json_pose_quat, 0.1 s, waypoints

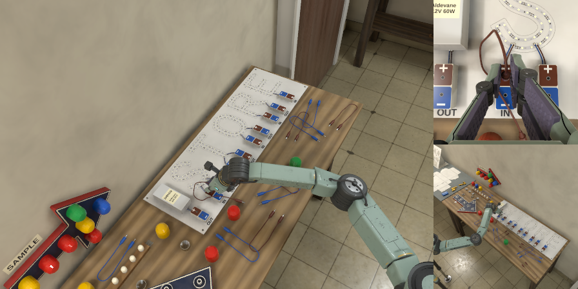R 960 146 868, 52 16 -84, 28 -96 0, 11. Base. Camera 281 558 2102, 52 -36 -78, -65 -76 -8
{"arm": {"position": [0.960, 0.146, 0.868], "rotation": [0.043, -0.949, -0.137, -0.281], "gripper": 0.011}, "base": [0.000, 0.000, 0.000]}

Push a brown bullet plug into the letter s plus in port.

{"arm": {"position": [0.964, 0.148, 0.866], "rotation": [0.020, -0.978, -0.141, -0.149], "gripper": 0.009}}
